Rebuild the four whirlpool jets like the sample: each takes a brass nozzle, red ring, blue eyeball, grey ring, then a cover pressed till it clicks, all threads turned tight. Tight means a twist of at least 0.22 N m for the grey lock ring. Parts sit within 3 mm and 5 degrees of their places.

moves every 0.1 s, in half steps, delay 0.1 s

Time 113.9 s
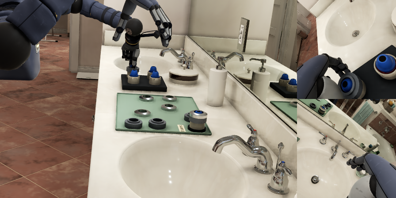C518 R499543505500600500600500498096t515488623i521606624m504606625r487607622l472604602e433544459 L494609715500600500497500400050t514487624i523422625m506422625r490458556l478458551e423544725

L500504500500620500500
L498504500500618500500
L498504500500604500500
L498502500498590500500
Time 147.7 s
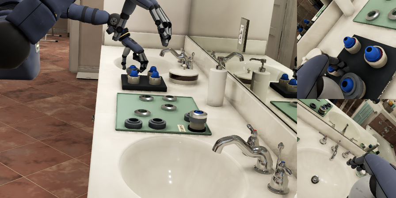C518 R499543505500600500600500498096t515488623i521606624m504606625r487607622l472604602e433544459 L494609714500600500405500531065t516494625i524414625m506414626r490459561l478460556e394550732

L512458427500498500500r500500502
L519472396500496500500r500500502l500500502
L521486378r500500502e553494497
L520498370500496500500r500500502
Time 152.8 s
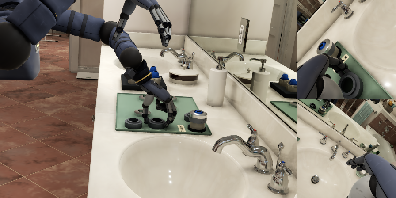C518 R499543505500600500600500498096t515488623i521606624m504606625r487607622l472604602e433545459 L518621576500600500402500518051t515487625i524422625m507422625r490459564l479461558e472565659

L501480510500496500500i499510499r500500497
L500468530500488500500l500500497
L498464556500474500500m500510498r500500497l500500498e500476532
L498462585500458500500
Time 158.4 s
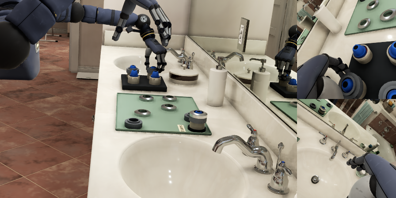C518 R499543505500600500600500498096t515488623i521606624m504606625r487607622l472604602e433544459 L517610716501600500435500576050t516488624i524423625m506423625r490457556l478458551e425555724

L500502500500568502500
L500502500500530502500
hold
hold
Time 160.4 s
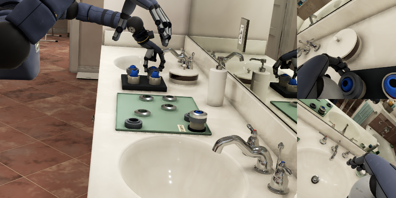C518 R499543505500600500600500498096t515488623i521606624m504606625r487607622l472604602e433544459 L517609717500600499422500438059t515490625i524417625m506417625r490459564l478461558e419552727

L500500500502388500500r500500502
L500500500502386502500
L498502500500386502500e589510440
L498500500500388502500
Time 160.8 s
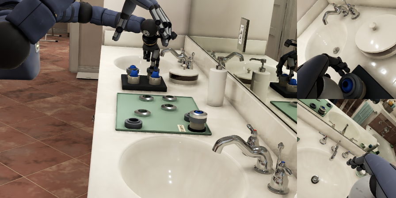C518 R499543505500600500600500498096t515488623i521606624m504606625r487607622l472604602e433544459 L517609717501600500493500400059t515490625i524417625m506417625r490459566l478461559e436553719

L498500500500402502500
L498502498500442502500
hold
hold
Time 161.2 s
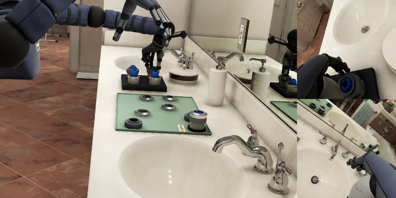C518 R499543505500600500600500498096t515488623i521606624m504606625r487607622l472604602e432544459 L517610717500600500547500412058t515490625i524417625m506417625r490459566l478461559e449556707

hold
Lt500495500i500505500m500505500
L500500500500508500500
L500500500500546500500t499500500i500505500m500505500e472488530
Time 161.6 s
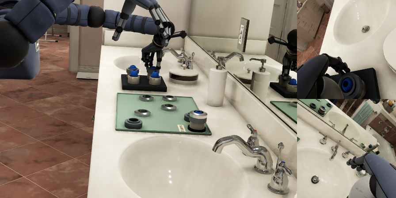C518 R499543505500600500600500498096t515488623i521606624m504606625r487607622l472604602e432544459 L517610717500600500547500411055t515489625i524419626m506419626r490459566l478461559e450556707

L500500502500588500500t500501500i500501500m500501500
L498500502498608500500t500495499i499503499m500503499
L498500500498610500500t501487499i499505500m500505499r500500497l501500498
L500500498500610500500t500484498i499506499m500507498e414488553
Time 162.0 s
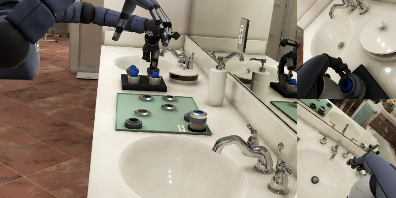C518 R499543505500600500600500498096t515488623i521606624m504606625r487607622l472604602e432544459 L517610717500600500485500401052t516489624i524421625m506421625r490459566l478461559e439554716

L500500500500612500500r500500497l501499497
L500500500498610500500t499485498i500508499m500508498r500500497
L500500500498606498500l500500498e434494527
L500500500498594498500r500500497l500500498
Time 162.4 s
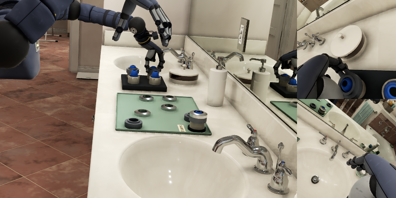C518 R499543505500600500600500498096t515488623i521606624m504606625r487607622l472604602e432544459 L517610717499600500418499443050t516487624i524421625m506421625r490459562l479460556e422552726

L500500500498584500500r500500497l500500498e472490510
L500500500498578500500
L500500502498574500500r500499497l500499498
L500500502500574500500
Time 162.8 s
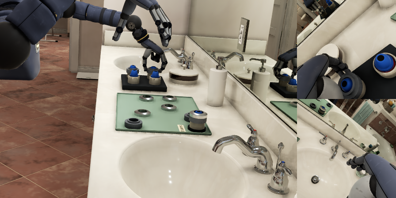C518 R499543505500600500600500498096t515488623i521606624m504606625r487607622l472604602e433544459 L517610716499600500400499502050t515487624i524422625m506421625r490459559l479460554e415550728

L500500502500576500500
L502500500500582500500r499499499l500499498e539534483
L502498500500586498500e554544475
L500500500498590500500
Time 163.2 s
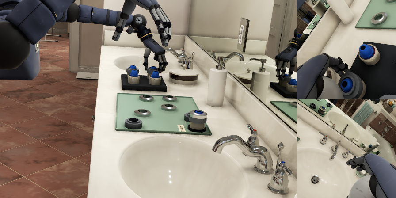C518 R499543505500600500600500498096t515488623i521606624m504606625r487607622l472604602e433544459 L517610716500600501418499557050t516487624i524422625m506422625r490458557l478458552e419555727

L500500502500596500500m500508499r500499499
L500500500500586500500
L500500500500550502500
hold
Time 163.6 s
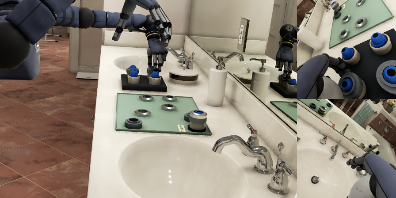C518 R499543505500600500600500498096t515488623i521606624m504606625r487607622l472604602e433544459 L517610716501600500466501594050t516487624i524422625m506422625r490457556l478458551e436559717

hold
Lt499486498i499507499m500507498
L500500500500492500500t499494500i500503500m500503500
L500500502500458500500t500501500i500499500m500499500
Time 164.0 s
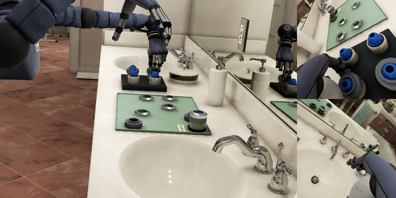C518 R499543505500600500600500498096t515488623i521606624m504606625r487607622l472604602e433544459 L517610716500600500468500595050t516487624i524422625m507422625r490457556l478458551e440559715

L500500502500422500500t500502500i500498500m500498500
L500500502500408500500t501502500i500497500m500497500e404490551
L500500500500408500500t501503500i500497500m500497500
L500500500500410500500t500502500m500498500
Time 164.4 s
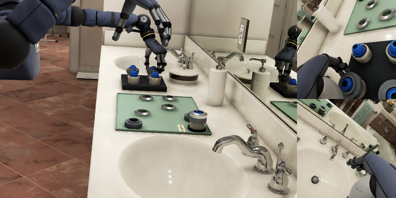C518 R499543505500600500600500498096t515488623i521606624m504606625r487607622l472604602e433544459 L517610717500600500423499564056t516490624i525419625m507419626r490457556l478458551e425559724

L500498498500416498500t500501500i500498500m500498500
L500498498498422498500t499499500i499499500r500503503l500501501
L500500500498422500500r500502506l501502505
L500502502500420502500r500501505l500502504
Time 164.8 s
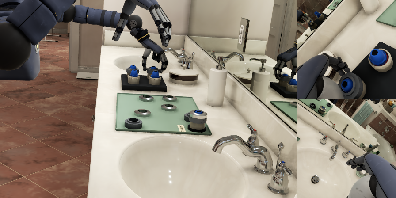C518 R499543505500600500600500498096t515488623i521606624m504606625r487607622l472604602e433545459 L517610716500600500400500509059t516491624i524417625m507417626r490459557l478459551e414555728

L500500500500420500500r500500503l501502506
L502498500500414498500r500500502
L502500500500402500500r500500502l501501504
L502500500500394500500r500500502
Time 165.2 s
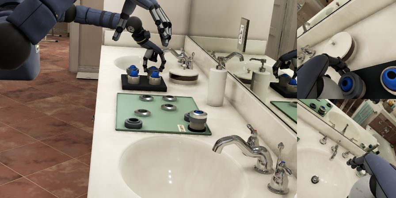C518 R499543505500600500600500498096t515488623i521606624m504606625r487607622l472604602e433545459 L517610717500600500414500449058t515490624i524417625m507417626r490460562l479461558e416555728

L502500502500388500500r500500502
L500500502500386502500r500500502
L498500500500388502500r500500502e593508444
L498500500502388502500
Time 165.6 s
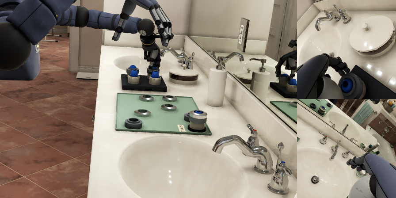C518 R499543505500600500600500498096t515488623i521606624m504606625r487607622l472604602e433545459 L517610717501600499478499402059t515490624i524417625m507417626r490460565l479461559e432558720

L498500500500388502500
L498502498500412502500
L498502498499456504500
L498502500500488502500
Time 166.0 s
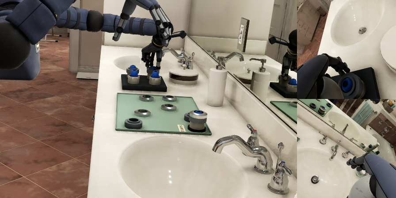C518 R499543505500600500600500498096t515488623i521606624m504606625r487607622l472604602e433544459 L517610717501600500546500411059t515490624i524417625m507416626r490460566l479461559e448561708

hold
hold
hold
Lt500496500i500504500m500505500
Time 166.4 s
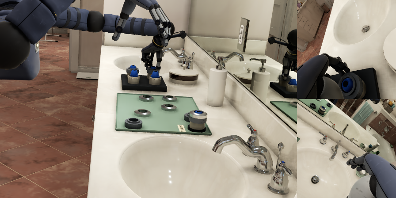C518 R499543505500600500600500498096t515488623i521606624m504606625r487607622l472604602e433544459 L517610717500600500547500412059t515490624i524417625m507416626r490460566l479461559e449561706

L500500500500508500500t500495500i500505500
L500500500500546500500t500495500i500505500m500506500
L500500502500588500500t499500500i500501500m500501500e440488556
L500500502500608500500t500495500i500502500m500503499
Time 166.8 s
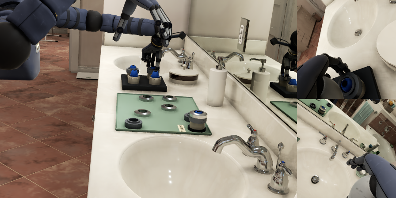C518 R499543505500600500600500498096t515488623i521606624m504606625r487607622l472604602e433544459 L517610717500600500526500403053t515488624i524420625m507420626r490460566l479461559e447561709

L500500500500610500500t500488499i500504500m500505499r500500497l500499498
L500500498498610500500t501483498i499507499m500507498l501500497e414486555
L500500500498612500500r500500497
L500500500498610500500t500484498i499508499m500508498r500500497l501499497
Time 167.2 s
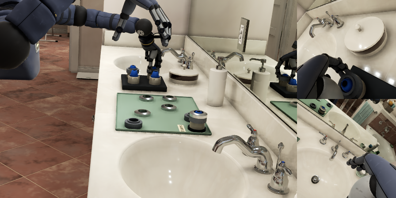C518 R499543505500600500600500498096t515488623i521606624m504606625r487607622l472604602e433544459 L517610717499600500447500415051t516487624i524421625m507421625r490460563l479461557e430558722

L500500500498606500500r500500497l501500497e434488527
L500500500498596498500t499485498
L500500500498586498500r500500497l500500498e468486512
L500500500498582500500
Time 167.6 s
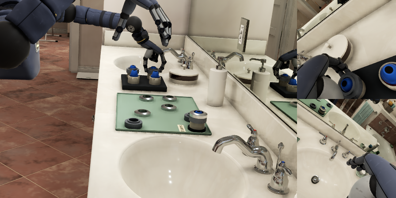C518 R499543505500600500600500498096t515488623i521606624m504606625r487607622l472604602e433544459 L517610716499600500403500474050t516486624i524421625m506421625r490460560l480461554e416555728

L500500500498578500500
L500500500498576498500r500499498l500499498
L500498500500578498500
L502498500500584500500
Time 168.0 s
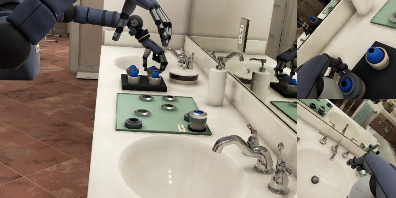C518 R499543505500600500600500498096t515488623i521606624m504606625r487607622l472604602e433545459 L517610716500600500405500531050t515486624i524421625m506421625r490459558l479460552e415555728

L502498500500588500500r499499499l500499499e565532471
L500500500500592500500
L500500500500596500500
L500500500500580500500r500498499l500499500
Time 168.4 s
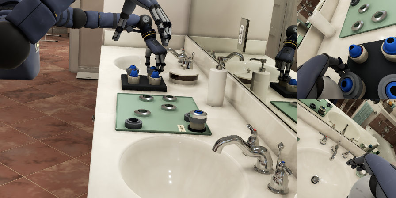C518 R499543505500600500600500498096t515488623i521606624m504606625r487607622l472604602e433544459 L517610716500600500444500583050t516486624i524421625m506421625r490458556l478459551e427561722

L500500500500542500500
L500498500
hold
hold
